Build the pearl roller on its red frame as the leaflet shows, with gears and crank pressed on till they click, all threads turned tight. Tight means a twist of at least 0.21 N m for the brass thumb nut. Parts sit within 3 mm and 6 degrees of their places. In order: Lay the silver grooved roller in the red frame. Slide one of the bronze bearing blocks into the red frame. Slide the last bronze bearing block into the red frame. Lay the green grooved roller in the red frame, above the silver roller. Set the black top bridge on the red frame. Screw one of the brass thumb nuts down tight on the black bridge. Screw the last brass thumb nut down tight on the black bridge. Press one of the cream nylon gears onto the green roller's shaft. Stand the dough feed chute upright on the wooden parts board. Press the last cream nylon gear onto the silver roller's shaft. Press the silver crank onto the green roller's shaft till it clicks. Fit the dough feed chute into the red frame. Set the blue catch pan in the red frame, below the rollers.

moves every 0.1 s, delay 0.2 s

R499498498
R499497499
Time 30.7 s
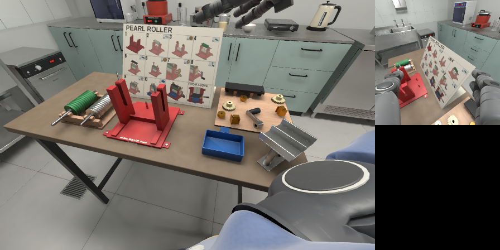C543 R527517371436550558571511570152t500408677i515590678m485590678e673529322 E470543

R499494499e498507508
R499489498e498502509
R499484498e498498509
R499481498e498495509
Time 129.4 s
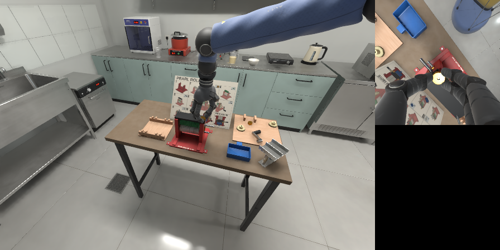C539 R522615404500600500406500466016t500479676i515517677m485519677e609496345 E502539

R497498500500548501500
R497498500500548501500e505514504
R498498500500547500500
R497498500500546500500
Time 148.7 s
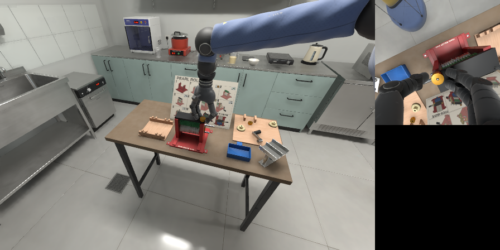C539 R522616403500600500417500556038t500469676i515529678m485529678e611500347 E502539

R499499499500451499500t500500501e493488497
R499499500500451500500
R499498499501451500500e494487496
R499498499501452500500
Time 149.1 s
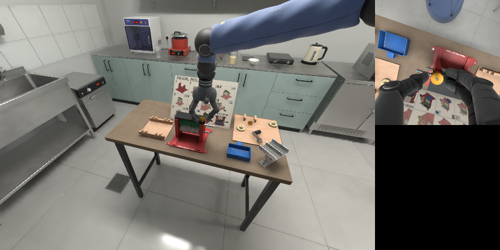C539 R522616403500600500401500485039t500468677i515529678m485530678e608494345 E502539

R499497499500452500500e492488496
R499499499500452499500
R498498500501451500500e490487496
R498499499500452500500
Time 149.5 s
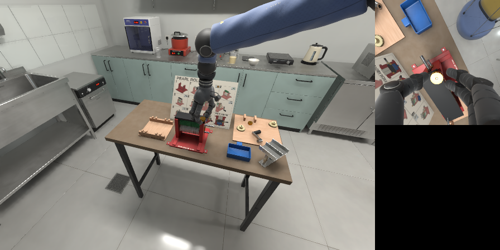C539 R522615403500600500438500422039t500468677i515530678m485530678e604487343 E502539

R499498499500452500500
R499498499500452500500e489487495
R499498499501451500500
R498498499501451500500
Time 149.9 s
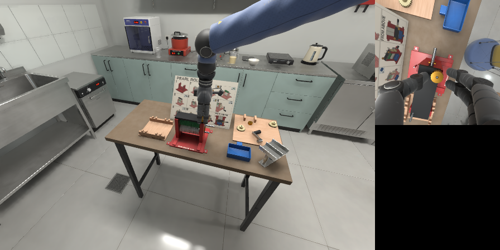C539 R522615403500600499507499400039t500468677i515530678m485530678e600481340 E502539

R499499499500452500500e487487496
R499499499500451499500
R498499498501450499500
R498498498501450500500e486487494
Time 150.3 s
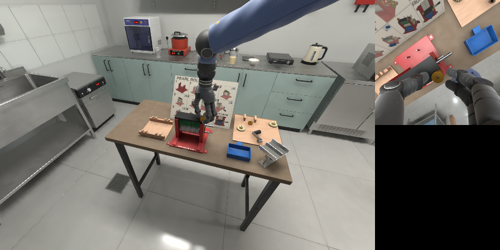C539 R522616404500600500573499432039t500468677i515530678m485530678e593474337 E502539

R500498498500449500500
R499498499500449500500
R499499499500450500500e482488494
R499498499500450500500
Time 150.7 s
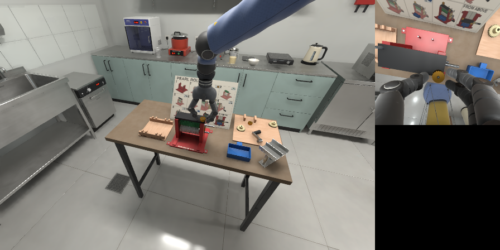C539 R522616403500600500600500504039t500468677i515530678m485530678e587468334 E502539

R499498499500451500500
R499498499501453500500
R499498498500466500500e492497499
R499499498500485500500
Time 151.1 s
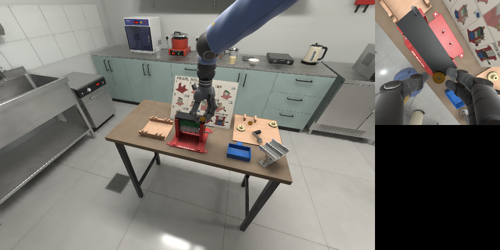C539 R522615403500600500571500570039t500469677i515530678m485530678e579461330 E502539

hold
hold
R499498499
hold
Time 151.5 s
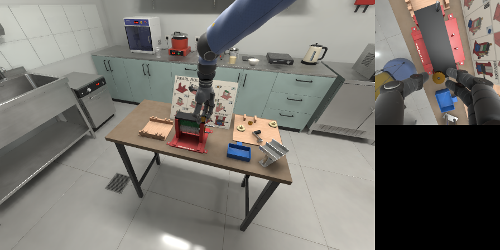C539 R522615403500600500561500579039t500469677i515530678m485530678e579461330 E502539

hold
hold
R499499500
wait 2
Rt500502500
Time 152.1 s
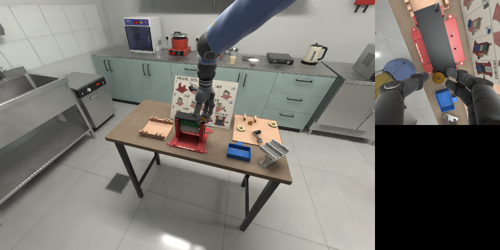C539 R522615403500600500561500579039t500469677i515530678m485530678e579461330 E502539

Rt500510500i500492501m500492501
Rt500513500i500489501m500489501
Rt500506499i500488500m500489500
Rt500505500i500494500m500494500
Rt500506498i500497499m500496499
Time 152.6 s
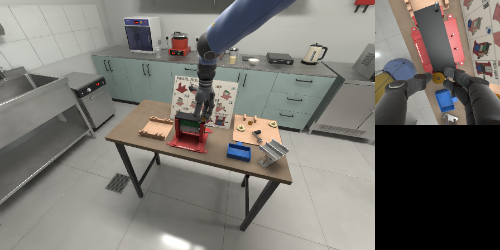C539 R522615403500600500561500579020t500478677i515521679m485521679e579461330 E502539

Rt500515494i500492496m500491496
Rt500522491i500486494m500485494
Rt500520492i500488495m500486495
R500498499500505500500t500519492m500486495e508508505
R500498500500514500500t500519492i500488496e513511508
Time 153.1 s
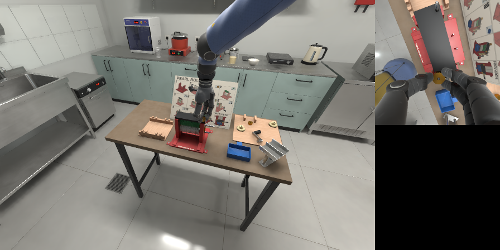C539 R522616403500600500561500579016t500480676i515518677m485520678e579461330 E502539

R500498500500522500500
R500498500500528500500
R500498500500536500500
R500498500500545500500
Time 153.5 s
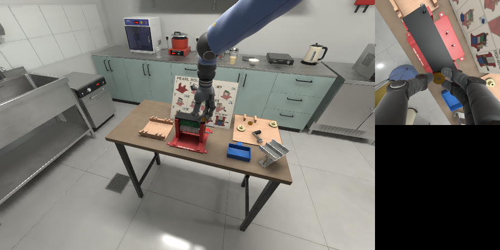C539 R522616403500600500582500557016t500480676i515518678m485520678e585465333 E502539

R500498500500551500500
R500498500500552500500t500518493i500489496m500487495e514518509
R500498499500551500500i500490496
R500498499500550500500
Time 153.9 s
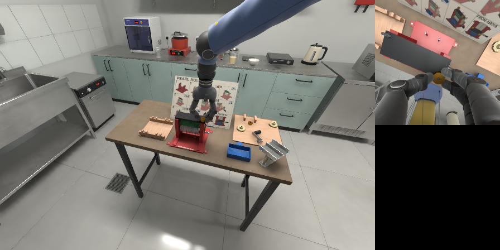C539 R522616404500600500599500489016t500480676i515518678m485520678e592472336 E502539

R500498498499550500500t500517493e513518510
R500498498499550500500
R499499498500549500500
R499498498500549500500e510516507
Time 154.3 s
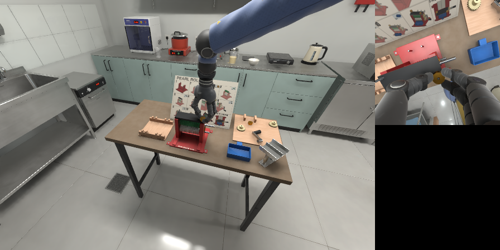C539 R522616404500600500564500423016t500480677i515518677m485520678e598479339 E502539

R499498497500549500500
R499498497500549500500
R498498498499549500500e508518508
R498498498499549500500
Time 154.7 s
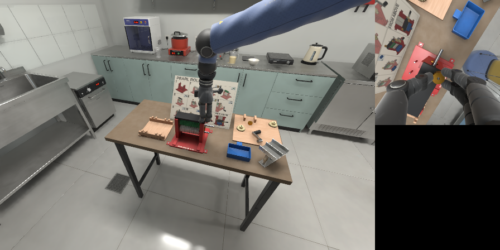C539 R522616404500600501494501400016t500480677i515518677m485520678e604486341 E502539

R497498498500549500500e507516507
R497498498500549500500
R497498498500549500500e506516506
R497498498500548500500
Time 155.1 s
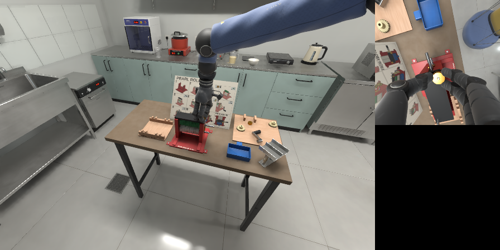C539 R522616404500600500427500431016t500480677i515518677m485520678e607492344 E502539

R497498499500549501500e506516506
R497499499500549501500
R497498499500549500500e504515505
R497498500500549500500
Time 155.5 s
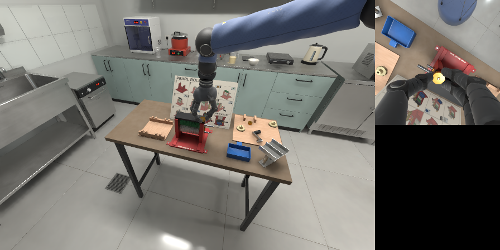C539 R522616403500600500400500498016t500480677i515518677m485520678e610498346 E502539

R497498500500548501500t500518492e504514505
R497498500500547501500
R497499501500547500500
R498499501500547500500e502513504
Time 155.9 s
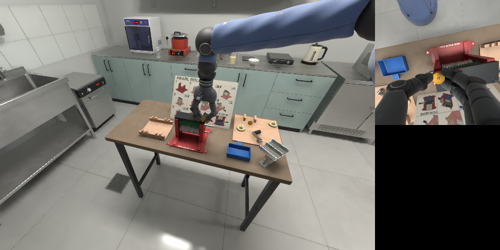C539 R522616403500600500424500565017t500479677i515517677m485520678e612504348 E502539

R497499500500547500500t500520491i500490496m500487495
R498498501501542500500t500522491m500486495
R500498502501525500500t500522490m500482493
Rt500523490i500494498
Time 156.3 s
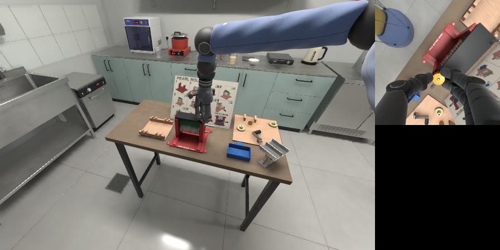C539 R522616403500600500481500598015t500479676i515514676m485521678e613509350 E502539

Ri500496499
R502498501
R502498501500502500500t500521491i500498499e500496499
R502498501500508500500e497489497
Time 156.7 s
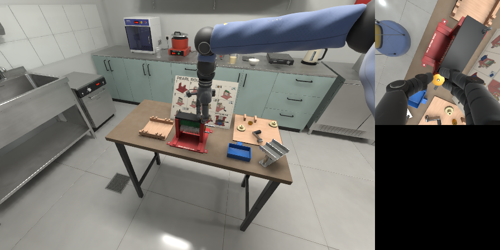C539 R521616403500600500488500599015t500480676i515512676m485521678e614509350 E502539

R502498501500513500500e495485496
R502498501500514500500e495484495
R502498501500512500500t500520491i500499499m500482493e495486496
R502498501501508500500
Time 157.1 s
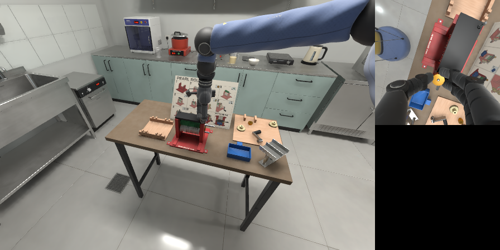C539 R521616403500600500503500600014t500480676i515512676m485522678e612503348 E502539

hold
hold
R502498501t500522491i500496499m500481493
R503498500t500527487i500491497m500477491
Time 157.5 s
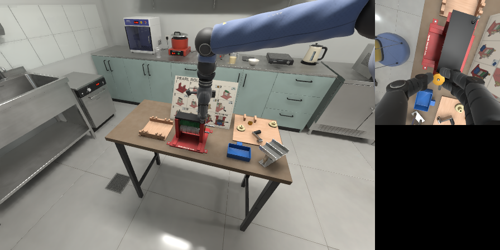C539 R521616403499600500510500600015t500480676i515514676m485521678e611501347 E502539

R503498501500503499500t500528486i500490496m500476490
R502499501500505499500t500528486
R501499501500506500500m500476490e507528509
R502498501500507500500e515551514
R503498501e510539510
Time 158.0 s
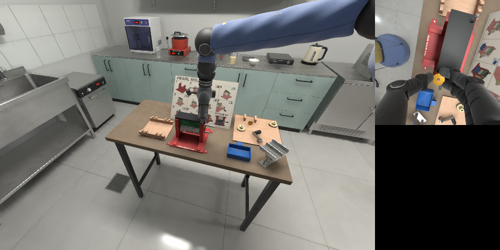C539 R522616403500600500514500599014t500480676i515513676m485521678e613506349 E502539

Re503515504
Ri500486493m500478491
hold
Rt500521491i500489495m500483494
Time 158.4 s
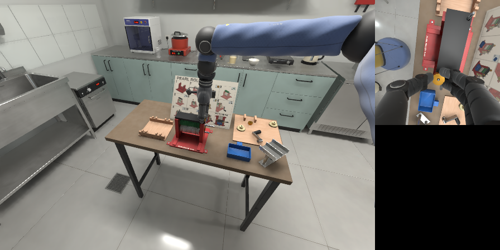C539 R521616403499600500518500598014t500480676i515513676m485521677e616516351 E502539

Rt500507498i500497499m500494499e499497499
R502498501t500499500i500501500m500501500e497492498
R501498500500500499500t500499500i500503501m500502500e496490498
R501497500t500498499i500504500m500504500e497489498
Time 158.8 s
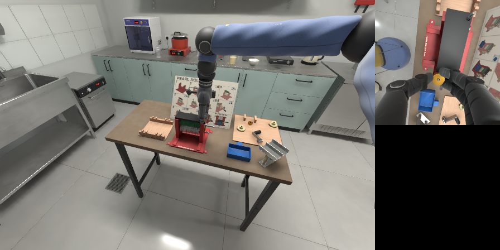C539 R521616403499600500518500598016t500479677i515513676m485521678e615513350 E502539

R502490500501498500500t500498499i500505500m500505500e497481494
R504482501501496500500t500492499i500515501m500508500e496471490
R510481504500489500500t500492499i500515501m500505500e496465486
R517487507500482500500t500494500i500510501e500472487
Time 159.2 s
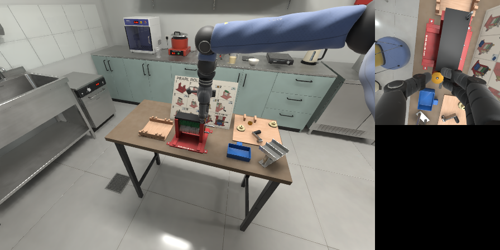C539 R522613404500600500516500599025t500474676i515518676m485525678e613504347 E502539

R523498511500476500500t500499500m500501500e506488491
R527507514500472500500m500501500e510500495
R529511514500471499500e511504497
R529510514501471499500e510502497
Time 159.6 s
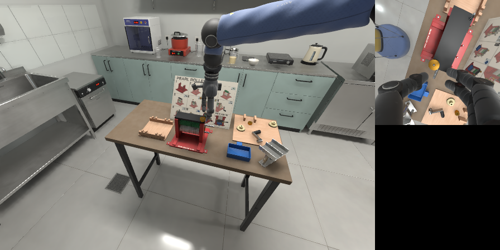C539 R531610408500600500486500599039t500468676i515530678m485529678e615496343 E502539

R528509513501471500500e509501496
R528509512501471500500e511507498
R528509513501471499500e511510499
R528510514500471499500e507507500
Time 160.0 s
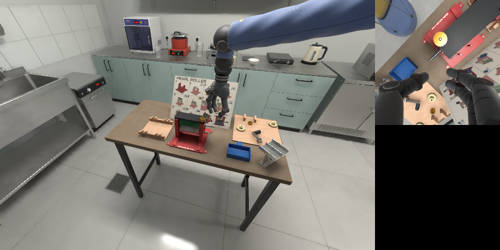C539 R544616415500600500444500583039t500469676i515530678m485530678e620497341 E502539

R529511514500471499500e504503499
R528509514501471500500e504501498
R528509513501471500500e509510500
R528508513501471499500e511517502
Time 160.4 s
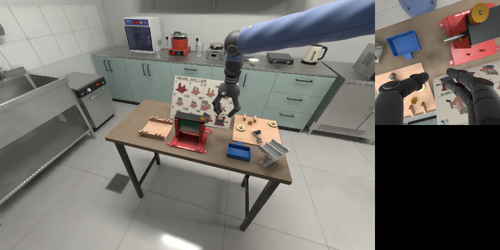C539 R557621421500600500414500551039t500469676i515530678m485530678e623498339 E502539

R529510513501471499500e508515503
R528510513500471499500e508517503
R528509514500471499500e507516503
R529510513501471499500e506515503
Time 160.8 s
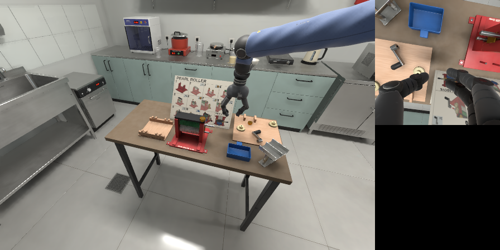C539 R570626428500600500400500508039t500469676i515530678m485530678e627504340 E502539

R528509513501471500500e504512503
R528509513501471500500e505518505
R528509514501471499500e503516505
R528510513501471499500e503517505
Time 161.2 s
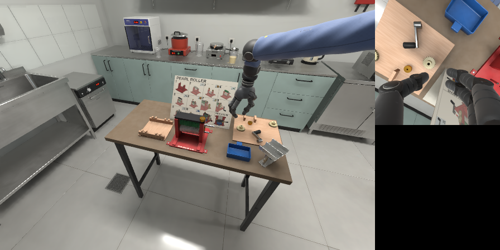C539 R583630434499600500407499464039t500469676i515530678m485530678e630509340 E502539

R528509514501471499500e502517505
R529510513500471499500e499515506
R527508513500472499500e498517507
R524509512501474499500e500518506
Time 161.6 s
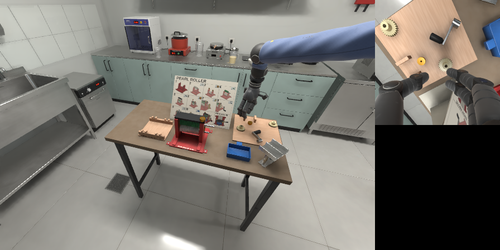C539 R596636441500600500431500427039t500469676i515530678m485530678e631515342 E502539

R519516508501481500500e501521506
R511518505501488500500e502524506
R504513501e501520505
R500503500501498499500
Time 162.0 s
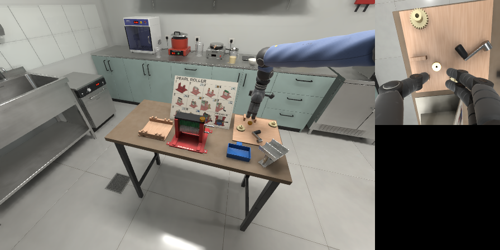C539 R606642446499600500459499409039t500469676i515530678m485530678e633523343 E502539

hold
hold
hold
hold
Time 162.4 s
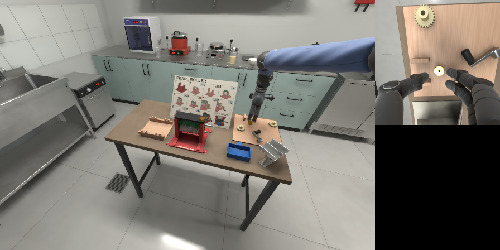C539 R607644446500600500463500407039t500469676i515530678m485530678e633524343 E502539

hold
hold
R500509498
R502519498
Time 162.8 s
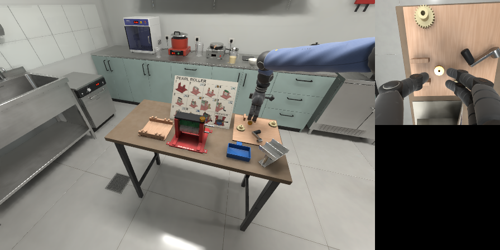C539 R607644446500600500463500407039t500469676i515530678m485530678e633524343 E502539

R502521498
R500516499
R499510499
R499504499
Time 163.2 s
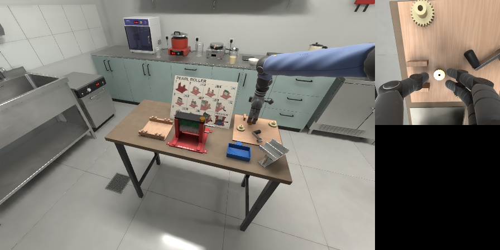C539 R608652446500600500463500407039t500469676i515530678m485530678e633529344 E502539

hold
hold
hold
Rt500507500i500493500m500492500
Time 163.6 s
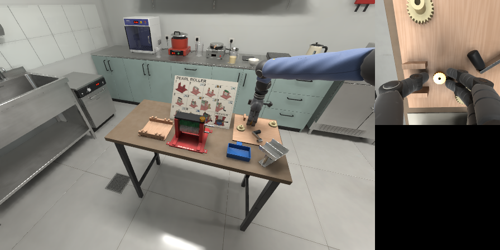C539 R608655446500600500463500407039t500469676i515530678m485530678e634530345 E502539

Rt500501500i500499500m500498500
Rt500510497i500492498m500492498
Rt500504500i500496500m500495500
Rt500502501i500497501m500496500
Rt500501502i500498501m500497501
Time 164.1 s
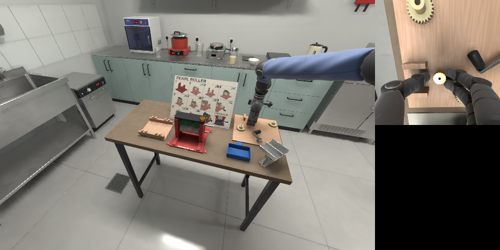C539 R608655446500600500463500407027t500475675i515525677m485524677e634530345 E502539

Rt500503501i500497501m500502500
Rt500503499i500498499m500497499
Rt500511496i500491497m500490497
Rt500511495
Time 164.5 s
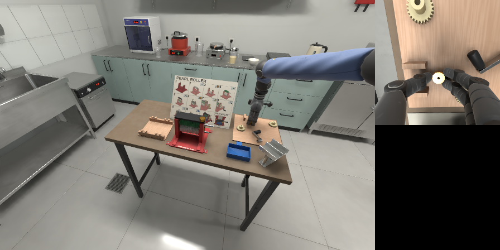C539 R608655446500600500463500407022t500477677i515522678m485522678e634530345 E502539

R497494497500499500500
R493486495500497500500t500511496i500493498m500491497
R483473489500491500500t500512496i500491497m500488496
R470458480500483500500
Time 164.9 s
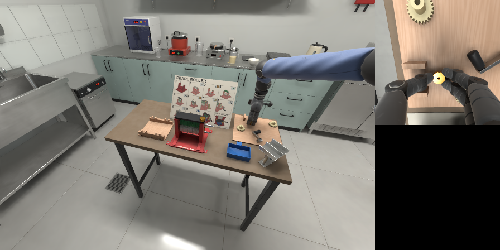C539 R607654445500600500464500407018t500480675i515519677m485521678e634528344 E502539

R460454473500476500500t500514495i500489497m500486496e497466492
R454458471499472500500t500515494i500489496m500486495e492466494
R451468472499471500500t500516494i500488496m500485495
R451477474499470500500t500515494i500489496m500486495
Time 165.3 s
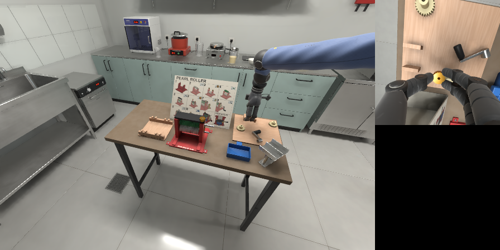C539 R593637437500600501492501400017t500480675i515519677m485520678e634513339 E502539

R453482476499470500500t500514495i500490497m500487496
R453482478499470500500t500513495i500491497
R452481479499470500500t500512496m500488496e478480504
R454481481499470500500t500511496i500492498e477480504
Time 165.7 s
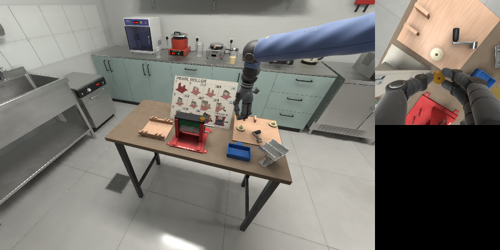C539 R573628426500600501537501407017t500480675i515518677m485520678e630504338 E502539

R454481484500470500500i500493498m500489496e476482505
R456482486500471500500t500510496m500490496e475484505
R456482488499471500500t500509497i500494498e474484505
R456482489499470500500m500491497e472485505
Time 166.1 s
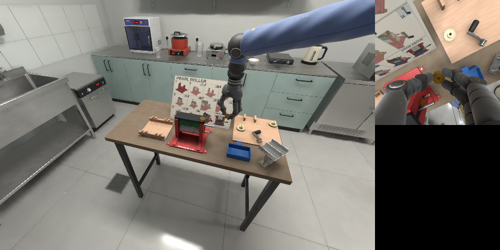C539 R553620418501600501575500433017t500479676i515519678m485520678e619494339 E502539

R457481492500470500500e471484504
R458481493500471500500i500495498e470485504
R459481495500471500500t500509497e469485504
R459482498500470501500e466486504
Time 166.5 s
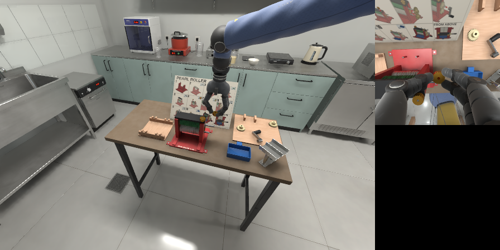C539 R535612414501600500596499473018t500479676i515519678m485520678e606485341 E502539

R460482500499470501500
R460481502500470500500
R461481504500470500500t500508497
R462482505500471500500
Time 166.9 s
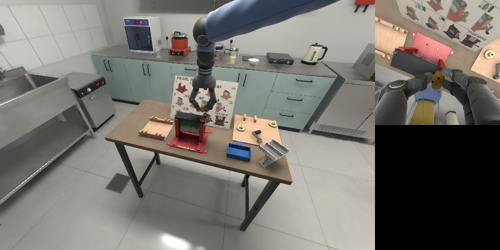C539 R517605414500600500598500519018t500479676i515519677m485520678e590478341 E502539

R463490507500471500500
R465504509500472500500
R471514509501477500500
R480515506501484501500
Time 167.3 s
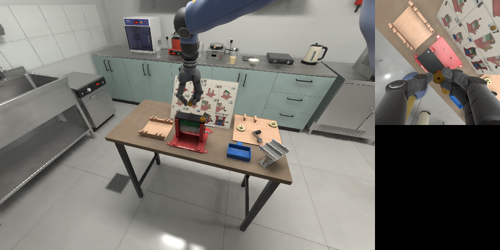C539 R501600417501600500580500560018t500479676i515519677m485520678e573475342 E502539

R490511503501491501500
R497504500
hold
R498499499500500500500
